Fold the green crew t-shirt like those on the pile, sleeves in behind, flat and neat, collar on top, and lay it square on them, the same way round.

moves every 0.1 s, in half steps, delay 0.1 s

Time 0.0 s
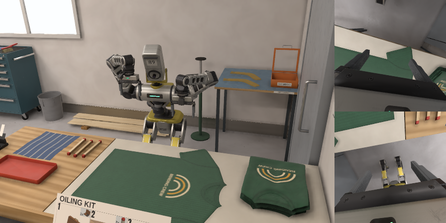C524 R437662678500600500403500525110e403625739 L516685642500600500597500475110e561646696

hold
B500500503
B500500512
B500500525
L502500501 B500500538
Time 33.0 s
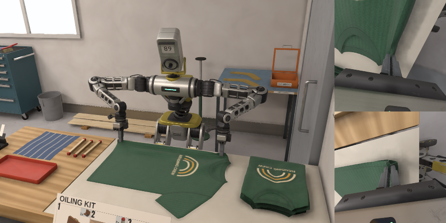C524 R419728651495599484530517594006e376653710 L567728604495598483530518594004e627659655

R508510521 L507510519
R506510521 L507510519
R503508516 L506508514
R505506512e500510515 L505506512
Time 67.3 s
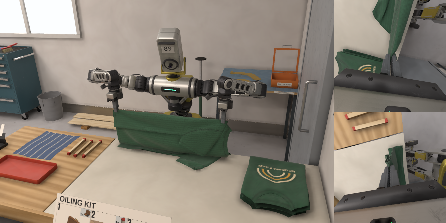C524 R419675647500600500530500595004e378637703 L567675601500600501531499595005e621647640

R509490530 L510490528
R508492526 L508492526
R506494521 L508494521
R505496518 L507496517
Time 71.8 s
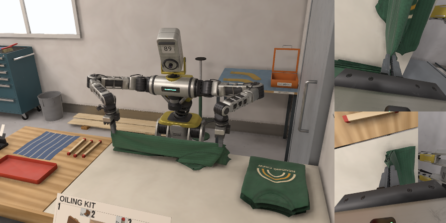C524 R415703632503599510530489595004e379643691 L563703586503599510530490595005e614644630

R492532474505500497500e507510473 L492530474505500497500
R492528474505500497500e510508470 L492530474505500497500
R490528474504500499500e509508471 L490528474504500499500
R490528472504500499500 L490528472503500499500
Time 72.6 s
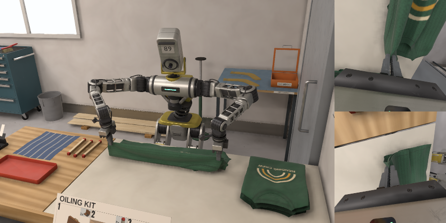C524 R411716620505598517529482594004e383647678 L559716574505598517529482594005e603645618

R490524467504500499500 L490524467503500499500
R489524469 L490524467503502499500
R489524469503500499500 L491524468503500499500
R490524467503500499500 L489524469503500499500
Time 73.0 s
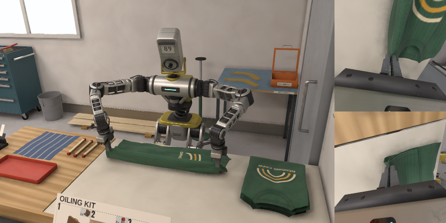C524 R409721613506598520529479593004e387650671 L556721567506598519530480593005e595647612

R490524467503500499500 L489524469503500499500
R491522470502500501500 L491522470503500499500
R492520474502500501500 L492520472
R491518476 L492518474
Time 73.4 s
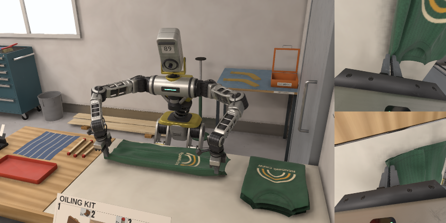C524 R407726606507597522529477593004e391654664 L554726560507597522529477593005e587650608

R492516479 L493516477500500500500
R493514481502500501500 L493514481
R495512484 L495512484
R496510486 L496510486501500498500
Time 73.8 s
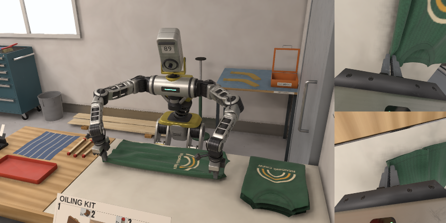C524 R405729602507597523529476592004e395656659 L553729556507597522529477593005e581653605

R495508488 L497506489
R495506490 L497506491
R498504493
L499502497
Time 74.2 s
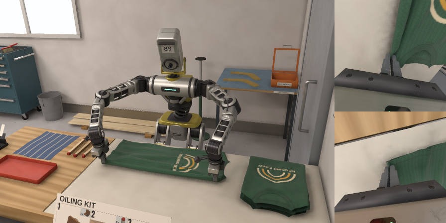C524 R404731599507597523529476593004e398658656 L552731553508597522529476593005e577655604

hold
hold
R498500499501500498500
hold
R500500500500500500510 L501500498502500501507
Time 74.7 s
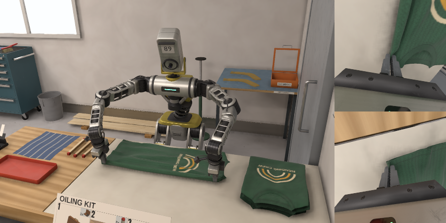C524 R404731599507597523529476593004e398659656 L552731553508597522529476593005e576656603

R499500496500500500508 L499500496
R498500493500500500506 L497500495500500500515
R500500494 L498500493
R498496493500500500504 L498496493
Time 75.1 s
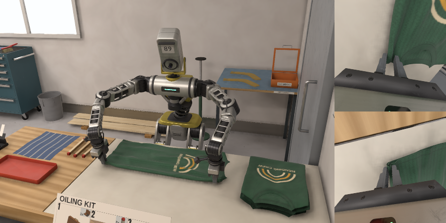C524 R404731598508597523529476592019e399659655 L552731552507597523529476593020e575656603

R499490491 L498490493
R499480491 L497480491500500500504
R499470491 L497470491
R496462492500500500506 L499462491500500500504
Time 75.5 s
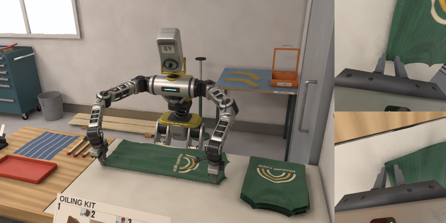C524 R404729597508597523529476592023e400658654 L551729551507597523529476593024e573656603

R498454493 L500454494
R499458496 L499460496e497476501
R501478498 L501478498e496484499
hold
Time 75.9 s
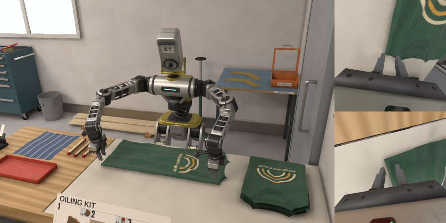C524 R403720595508597523529476592029e401654654 L551720549507597523529476593028e573652603

hold
hold
R502496501500496500500 L498496506498498499500
R503490499497492501503 L496490511498494499504
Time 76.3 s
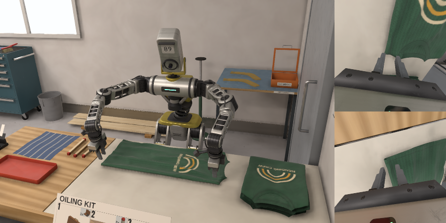C524 R403719595508597523529476593029e401654653 L551719549507597523529476593028e573651603

R505480497496488501500 L498480520496488501500
R508474496494484500503 L495474530494484500503
R512466495492480499500 L492466539492478499500
R514462494490474499505 L490462545492474499504
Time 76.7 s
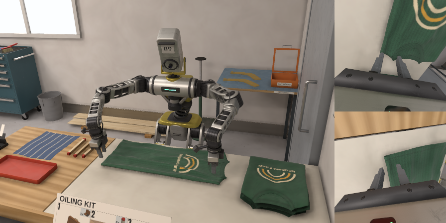C524 R405715594505598520519479596035e400652654 L550715555506598519520480596035e580647605

R518456491490470499500e495470509 L488458551491470501500
R522456490489468501504e498466508 L484456556489468501505
R525458489487468500500 L484456558489468501500
R526462490488466498504 L482462557489466501504
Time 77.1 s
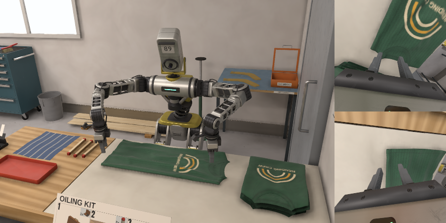C524 R409706593501599513497487599044e398646656 L547706566502599512498488599044e592640611

R527466488488466498500 L480468557490466499500
R531474489487466500505 L480474557490466499504
R531482489487468500500 L478482556490466499500
R531488489490468499504 L478488556489466501505
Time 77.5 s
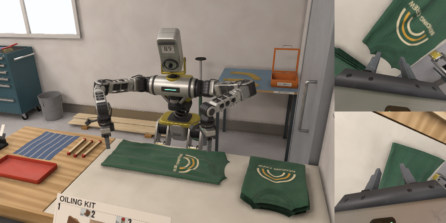C524 R415699590500600504472496596053e398642658 L543699578500600504473497596052e600636618

R533494490494468498500 L476494555493468502500
R538500493498468499504 L475498557497468501504e506488508
R539502496500468500500 L473502557499468502500e499486504
R540502498500468500505 L470500555499468502504
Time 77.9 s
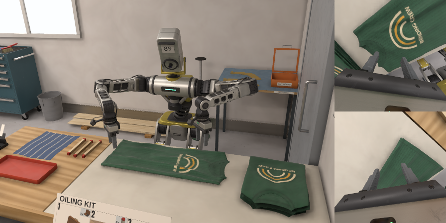C524 R423698588500600500450500587061e399641657 L538698590500600499451501587061e603634621

R544500500500468500500 L469500557499468502500
R548500501500468500500 L467500557497468501500
R550500501500468500500 L465500556497466501500
R549500503500468500500 L466500554499468502500
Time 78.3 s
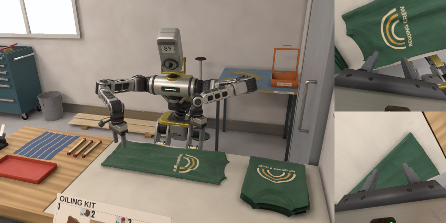C524 R432698588500600500431500572066e402641654 L531698602499600497432502573065e601632620

R547500503500470500500 L467500550499470502500
R545500504500474500500 L471500545499474502500
R539500504500480500500 L474500536499478502500e473478493
R531500502500484500500 L478500529499482502500
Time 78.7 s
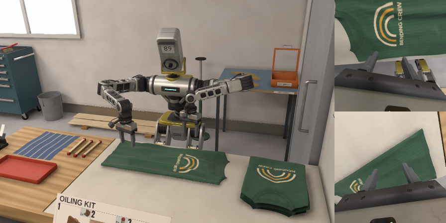C524 R442698589500600500417500556066e405641652 L524698612499600495418501557065e596628618

R523498501500488500500 L483500522500488500500
R515500500500492500500 L489500513500492500500
R508500501 L496500507
R502500501500498500500
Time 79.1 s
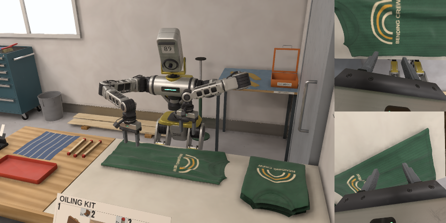C524 R446698589499600500413500550066e407641650 L521698616499600495413502550065e591625617

hold
hold
R500500500
R503500499 L497500501
R511502497501498498500 L490502505500498500500
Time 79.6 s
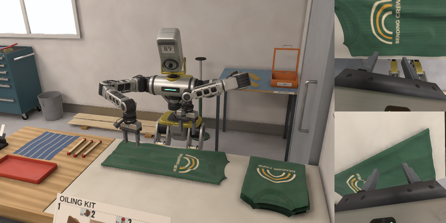C524 R447698590499600500413500549066e407641650 L521698617499600495413502550065e591625617

R523504495503498499500 L482504511502496501500
R537508489503496499500 L467508517502496501500
R551510485505494497500 L457510524502494501500
R562516482505492497500 L447516529500492500500
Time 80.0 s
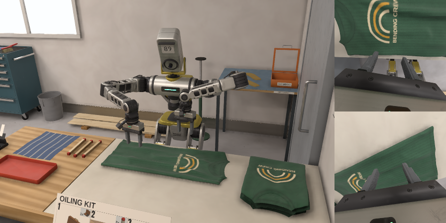C524 R451699588500600501412500548066e411642647 L517699619499600496412501548065e586624615

R567520480505492497500 L440520531502490501500
R567524480506490496500 L442524530502490501500
R562528482508490496500 L447526529502490501500e425496486
R555530484507490498500 L454528525502490501500e432498491
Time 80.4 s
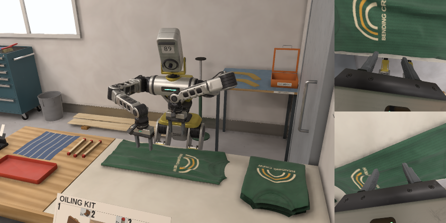C524 R465703584502600506409500542066e423646641 L505703625499600497409501542065e570622610

R546532488505490497500 L462532521502490501500
R537532491506490496500 L469534517502490501500
R528534492506490496500 L475534513502490501500
R518536495505492497500 L483534507502490501500
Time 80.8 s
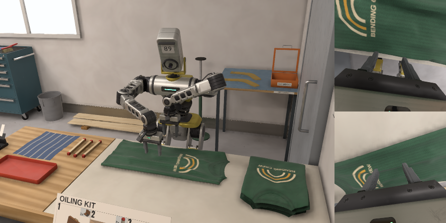C524 R475710582504599511406500535066e435651636 L496710630500600498406501535065e556623608

R509538497504492499500 L492538504502492501500
R503542499 L497542501
R500544500 L500544500
R500544500 L500542500
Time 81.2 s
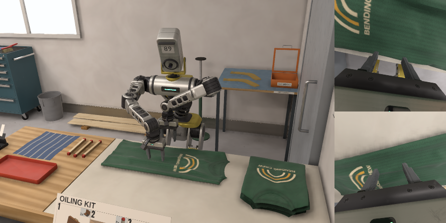C524 R478718581505599515405500530066e441656635 L494718631500600499404500530065e551628606

R500538500 L500538500
R500528500 L500528500
R500518500 L500518500
hold
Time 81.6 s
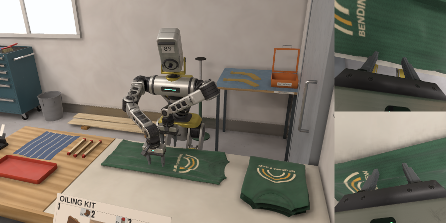C524 R478726581505599515405500530066e441660635 L494726631500600499405500530065e548632604

R500502500 L500502500
L500500500
hold
R500500500
R500504500 L500504500
R500508500 L499508497
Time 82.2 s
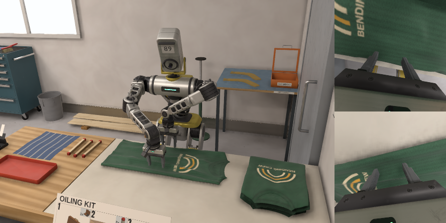C524 R478727581505599515405500530066e442661635 L494727631500600499405500530065e548633604

R500514500 L499512497
R501516498 L499514497
R501516498 L499516497497500501500
R500516500 L499516496
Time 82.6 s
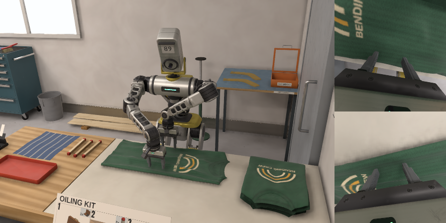C524 R478730581505599515405500530066e442662636 L493730631500600499405500530065e547635604

R500514500 L501514498
R500510500 L501510498
hold
hold
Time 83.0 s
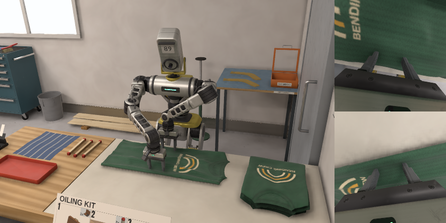C524 R478733581505599515405500530066e443664636 L493733630499600498405500530065e546636603

hold
R500502500 L500502500
R500506500501500498500 L500504500
R501508503 L500506500
R501508503 L498506499
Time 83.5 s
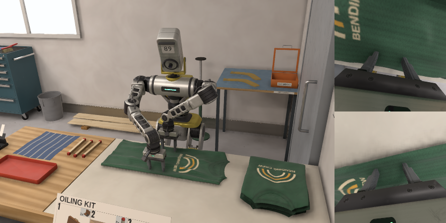C524 R478733581505599515405501530066e443664636 L493733630499600498405500530065e546637603

R500508500 L498506499
R500508500 L500506500
R501510503 L500506500
L500506500
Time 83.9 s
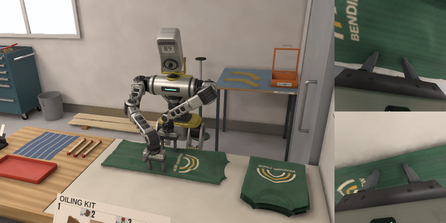C524 R478734581505599515405501530066e443665636 L493734630499600498405500530065e546638603

L501506498
L501506498
R500508500
hold
hold
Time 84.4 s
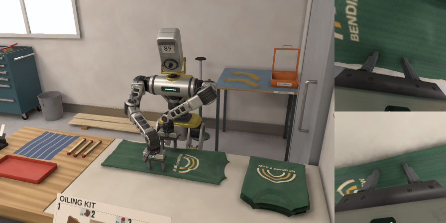C524 R478734581505599515405501530066e443665636 L493735630499600498405500530065e546638603

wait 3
R499508502500500500492 L500506500500500500492
hold
R500508500502500501497
hold
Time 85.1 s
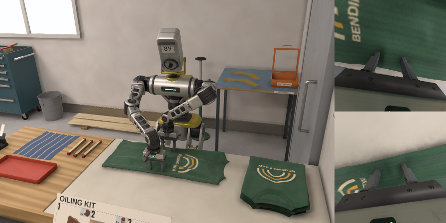C524 R478734581505599514405500530055e443665636 L493735630499600497405500530057e546638603

L501504498
hold
R500508500501500498494 L500506500500500500492
hold
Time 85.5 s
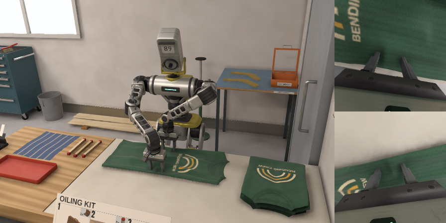C524 R478734581505599515405500530049e444665636 L493735630499600497405500530055e546638603

R499508502500500500500
hold
R500508500500500500492 L502506501503500499492
hold
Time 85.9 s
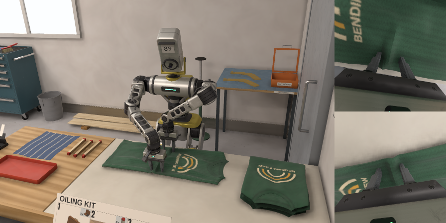C524 R478734581505599515405500530042e443665636 L493735630499600497405500530042e546638603

R500506500500500500497 L501506498500500500497
hold
R500508500
hold
R499508502502500501494 L503506499500500500494
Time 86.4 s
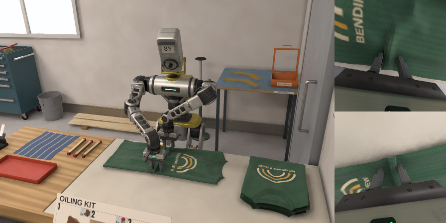C524 R478734581505599514405500530039e443665636 L493735630499600498405500530039e546638603

hold
hold
hold
R500508500501500498491 L500506500501500498492
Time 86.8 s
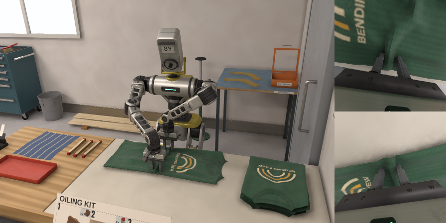C524 R478734581505599515405500530034e444665636 L493735630499600498405499530034e546638603

hold
L500508500500500500497
hold
R500508500500500500492 L503506499500500500493
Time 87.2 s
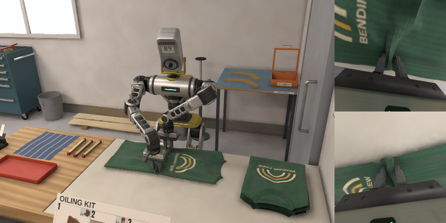C524 R478734581505599515405501530026e443665636 L493735630499600497405500530025e546638603

hold
R499510502
hold
R500508500502500501491 L503506499501500498491
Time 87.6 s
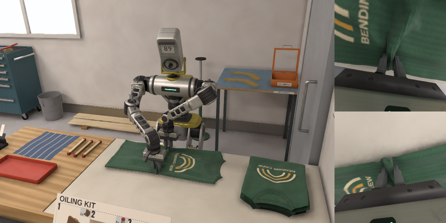C524 R478734581506599514405501530019e443665636 L493735630499600497405500530018e546638603

R500508500502500501491 L503508499501500498491
R499510502502500501494 L500508500500500500494
R499510502500500500494 L500506500500500500494
L502506501502500501495
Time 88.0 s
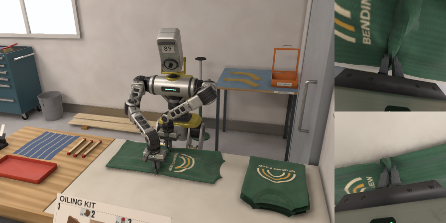C524 R478734581505599515405500530008e444665636 L493735630499600497405500530008e546638603

hold
L502506501501500498500
hold
hold
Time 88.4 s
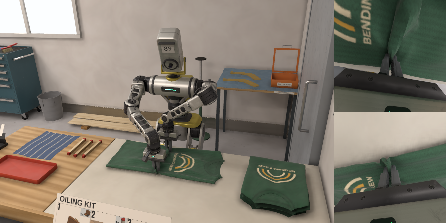C524 R478734581505599514405501530008e443665636 L493735630499600498405500530008e546638603

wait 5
R500506500 L504502499
R501502498 L506498500503500499500
R505494497501500498500 L509490499
R509484497499500496500 L509482497
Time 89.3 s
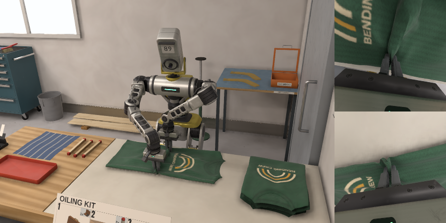C524 R478734581505599515405500530008e443665636 L494734630500600498405500530008e546638603

R512474495497500495500 L511474497
R514470494496500492500 L515470499
R517466493494500492500 L518466495
R519464493494500492500 L521464494
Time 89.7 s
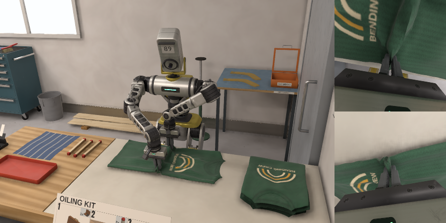C524 R481730580509599513405505530008e442663636 L496729629500600499405500530008e551635604

R521464492495500490500 L521464494
R523464493495500490500 L523466495
R523464493495500490500 L523466493
R526466492495500490500 L525466493500500500500
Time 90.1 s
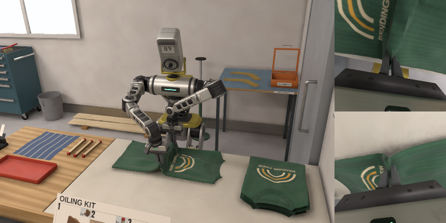C524 R485722578515598509405512530008e441659635 L501721628500600499405500530008e558630605

R526466492495502490500 L528466492
R526468492494502492500 L528466492e541478515
R528468492494500492500 L528468492
R530468491495500490500 L528470492498500499500
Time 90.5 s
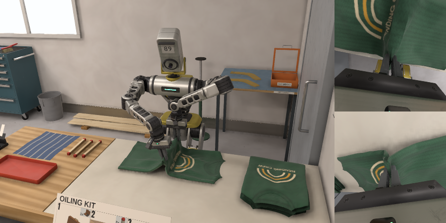C524 R490714577522597505407520530007e440657635 L507714626499600499405500530008e568625608

R531468489493500489500 L530470491
R530470491493500489500 L532470491
R532470491493502489500 L532470491
R535470490495502490500 L532472491498500499500
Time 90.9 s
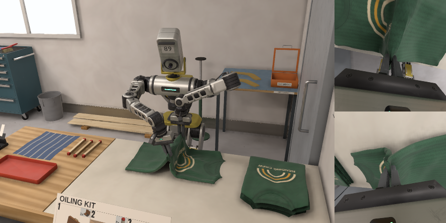C524 R497708575529596501408528528007e442654635 L513707625499600498405500530008e578623611

R535472490494500492500 L533472490497500501500
R533474490492500491500 L535474490
R533476490492502491500 L535476490
R530480491494502492500 L530480491498500499500
